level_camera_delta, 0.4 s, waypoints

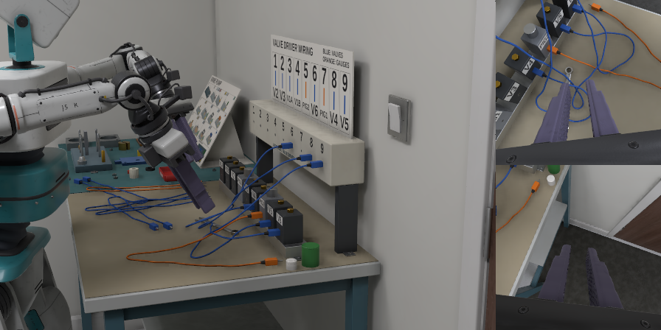R -91 405 1330, 45 86 24, 47 0 -88, 23. L -145 434 1816, 45 82 -36, -63 1 -77, 23. Base. Camera 626, 0 24 97, 100 2 0

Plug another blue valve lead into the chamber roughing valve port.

R501500499500500500500 L430530530502532503500 B500500500
